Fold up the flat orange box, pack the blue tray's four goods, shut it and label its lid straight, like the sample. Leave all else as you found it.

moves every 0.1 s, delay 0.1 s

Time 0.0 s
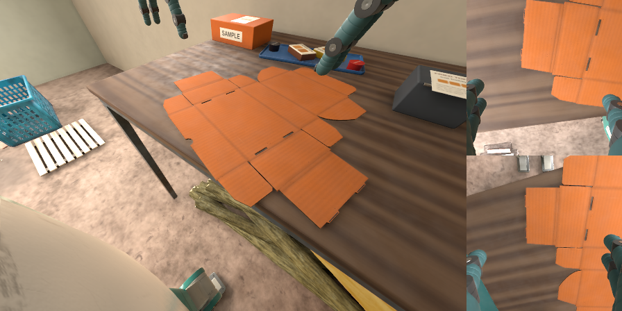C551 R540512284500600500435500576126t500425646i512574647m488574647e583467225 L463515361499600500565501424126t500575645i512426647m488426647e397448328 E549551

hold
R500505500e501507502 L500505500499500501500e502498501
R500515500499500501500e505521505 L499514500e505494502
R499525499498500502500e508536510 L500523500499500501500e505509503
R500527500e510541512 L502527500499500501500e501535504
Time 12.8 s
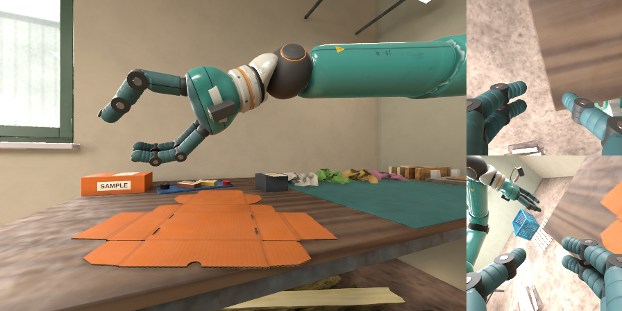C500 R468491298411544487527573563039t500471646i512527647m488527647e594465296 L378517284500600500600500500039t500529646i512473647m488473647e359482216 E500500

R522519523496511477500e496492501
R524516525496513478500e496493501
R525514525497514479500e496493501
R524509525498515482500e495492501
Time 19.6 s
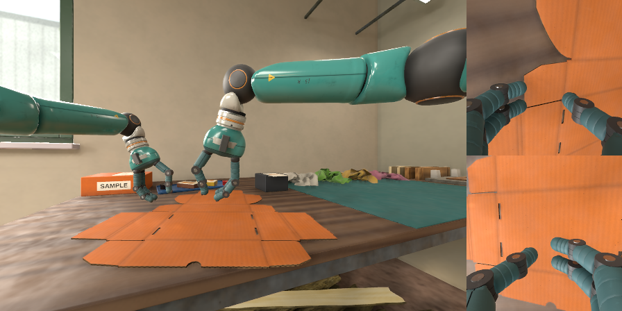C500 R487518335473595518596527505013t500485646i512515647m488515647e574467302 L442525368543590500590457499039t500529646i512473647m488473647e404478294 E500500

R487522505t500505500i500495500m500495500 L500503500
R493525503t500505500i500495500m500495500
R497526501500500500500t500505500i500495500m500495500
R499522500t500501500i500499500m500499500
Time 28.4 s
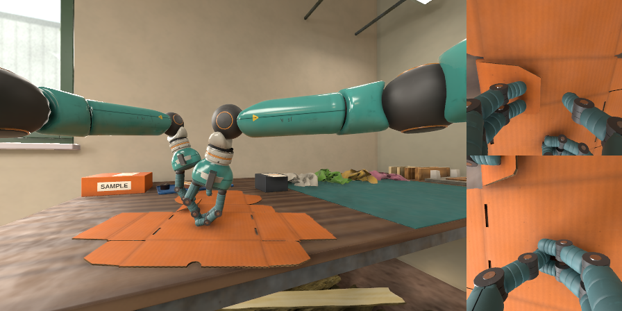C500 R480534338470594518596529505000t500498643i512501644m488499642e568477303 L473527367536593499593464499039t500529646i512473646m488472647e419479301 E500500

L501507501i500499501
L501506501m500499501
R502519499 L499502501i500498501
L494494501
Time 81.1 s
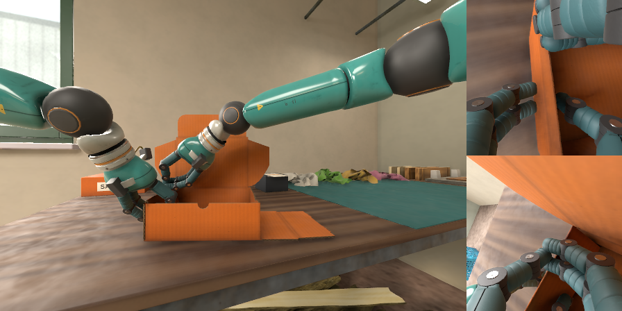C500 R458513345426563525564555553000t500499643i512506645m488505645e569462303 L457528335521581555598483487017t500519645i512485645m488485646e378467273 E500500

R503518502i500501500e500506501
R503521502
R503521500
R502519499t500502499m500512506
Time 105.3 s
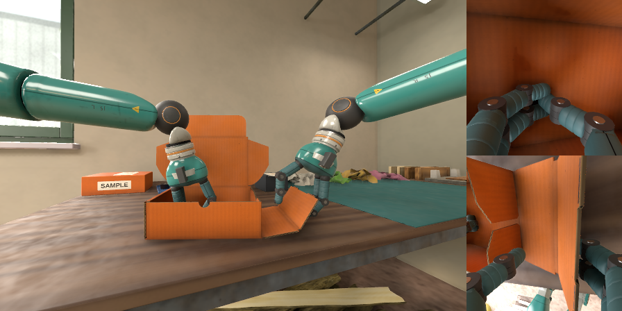C500 R533524334450587502587550502042t500470646i512530647m488529647e613455281 L479532338522596515597478499000t500502643i512498644m488501643e401471294 E500500

R462466502511500499500t500497501m500503500
R457474502510501498500t500495501i500505500m500506500
R456483501508501496500t500496500i500504499
R462492500506501496500i500502500e471484515
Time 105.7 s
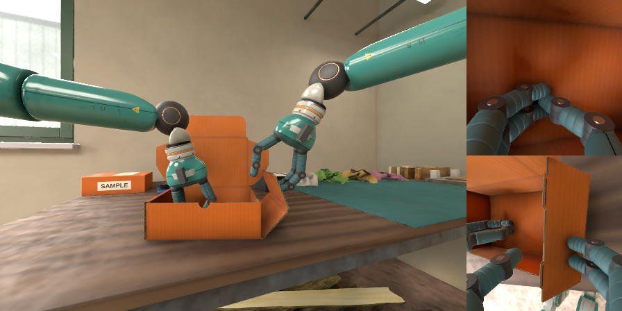C500 R517508335452586518588547511053t500466646i512535647m488537647e607447284 L479533338522596515597478499000t500502643i512498644m488501643e401471294 E500500

R471498501504501498500i500499500
R484501502502500499500m500497500
R495501502t500502500m500499500
R505501502500500502500t500510500i500491500m500490500
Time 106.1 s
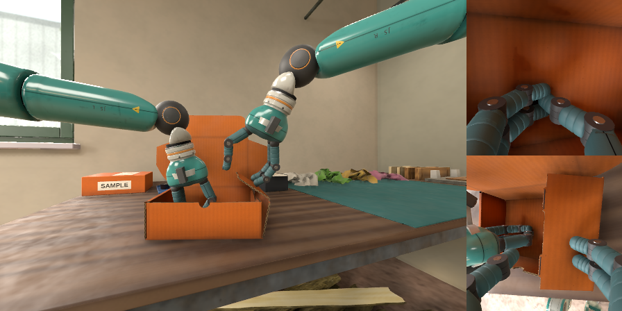C500 R505505334456587524590542513058t500463646i512536647m488540646e597442289 L479533338522596515597478499000t500502643i512498644m488501643e401471294 E500500

R512501503500499503500t500512500i500488500m500488500
R525500504500498506500t500511500i500488500m500488500
R537498504500497509500t500506500i500494500m500489500
R545497505500497511500i500496500m500495500
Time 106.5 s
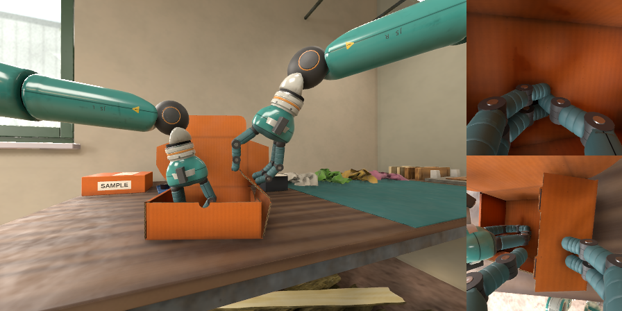C500 R510505335452584524588546515037t500474646i512526647m488530647e603444286 L480533338522596515597478499000t500502643i512498644m488501643e401471294 E500500

R547497505501497511500m500495500
R547497506501497511500
R546497506501496510500e528511469
R536498505501497508500e518506477
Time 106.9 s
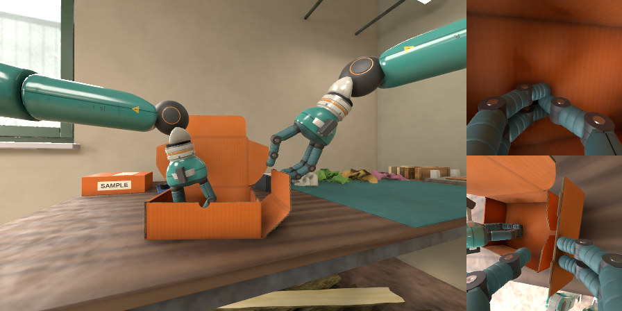C500 R530503336438575523578559519029t500477646i512522647m488523647e620452272 L479533338522596515597478499000t500502643i512498644m488501643e401471294 E500500

R524499503501498506500m500499500
R512501502
R504501503
hold
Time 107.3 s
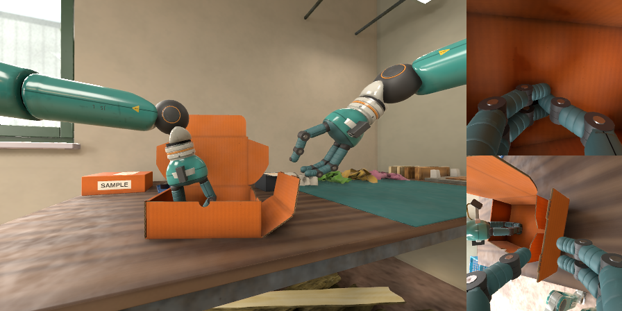C500 R541501337430569522572566522028t500477646i512522647m488522647e626453265 L479532338522596515597478499000t500502643i512498644m488501643e401471294 E500500

R500501502
hold
R506507503499499504500
R514516505499497509500
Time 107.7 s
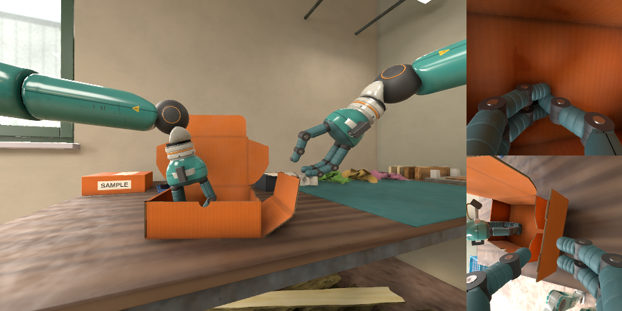C500 R541501337430568521572566522028t500477646i512522647m488522647e626453265 L479532338522596515597478499000t500502643i512498644m488501643e401471294 E500500

R514525506500496511500
R506532504500496512500
R489533503500497509500
R474530502500498505500
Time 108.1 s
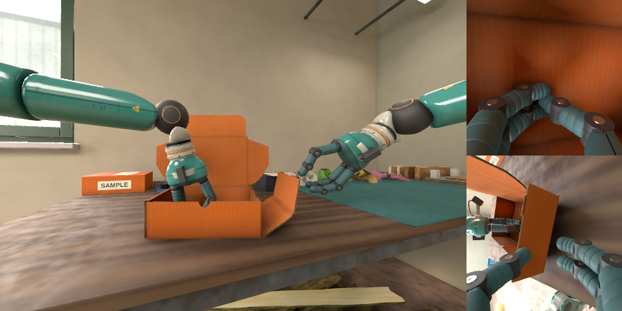C500 R545512338419556517559577525028t500477646i512522647m488522647e628461265 L479532338522596515597478499000t500502643i512498644m488501643e401471294 E500500

R467520501500499503500
R467510501e489505516
R468500501e488497516
R468494501
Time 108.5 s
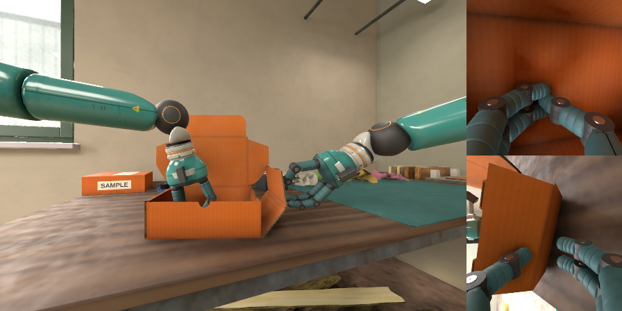C500 R531519338417553516555579526028t500477646i512522647m488522647e624468271 L479532338522596515597478499000t500502643i512498644m488501643e401471294 E500500

R472494501
R478496501t500501500m500499500
R480499501
R479501501t500499500i500501500m500501500
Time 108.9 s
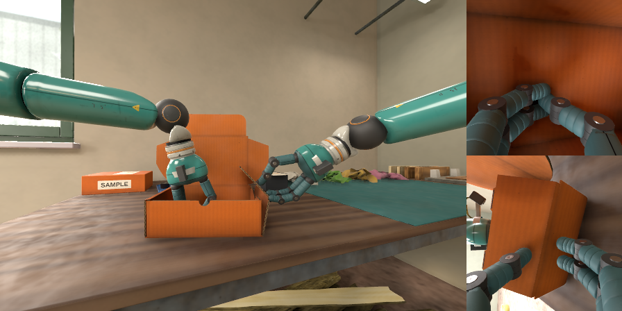C500 R521516338417553516555579526027t500477646i512522647m488522647e619465277 L479532338522596515597478499000t500502643i512498644m488501643e401471295 E500500

R481501501500502494500t500497500i500503500m500503500
R488501501501504487500i500501500m500501500
R491500501503506483500t500493500i500504500m500505500
R492502501504507483500t500496500i500502500m500502500e471445509
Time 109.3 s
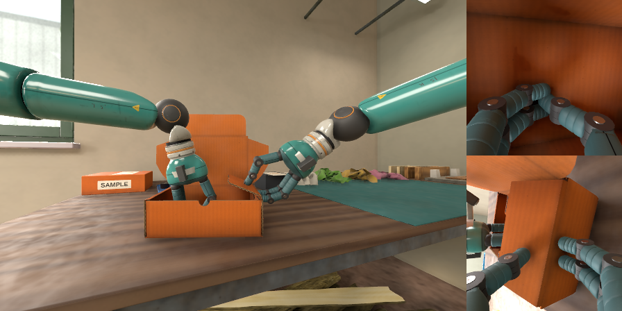C500 R514516338424562520565571525031t500475645i512524647m488524647e614458282 L479532338522596515598478499000t500502643i512498644m488501643e401471295 E500500

R492503501505507483500t500493500i500505500m500505500e462439508
R493504501505507482500m500504500e455443507
R494505500504507482500t500496499i500505499m500505500e454454505 L499518499
R495505500504507482500t500499500i500501500m500502500e462471505
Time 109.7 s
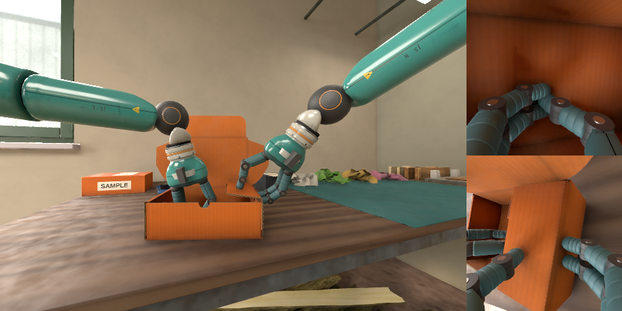C500 R511517338445577532584550522043t500468645i512529647m488529646e599436285 L479533338522596515597478499000t500502643i512498644m488501643e401471294 E500500

R496506500504508482500t500503500i500497500m500498500e472487507
R497506501504509483500t500507499i500493499m500494499e477499510
R498507501503508484500t500508499i500493499m500493499e477500510
R498508500502507486500t500508499i500493499m500494499
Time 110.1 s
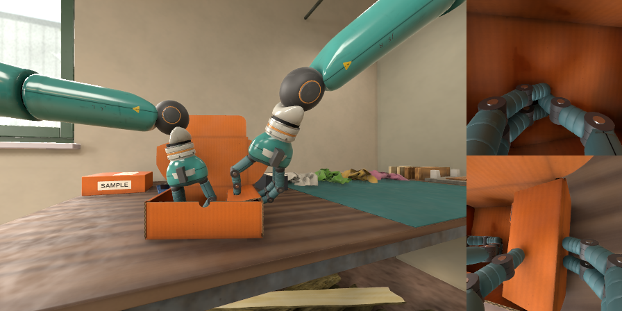C500 R510519337467585541594529515042t500469645i512528647m488528646e586428288 L479532338522596515597478499000t500502642i512498644m488501643e401471295 E500500

R498509500502506488500t500504500i500496500m500497500e475499508
R498510500502506489500t500503500i500496500m500496500e480506510
R499511500502505491500t500503499i500495499m500495499e483508509
R500512500502504493500t500503500i500494499m500494499
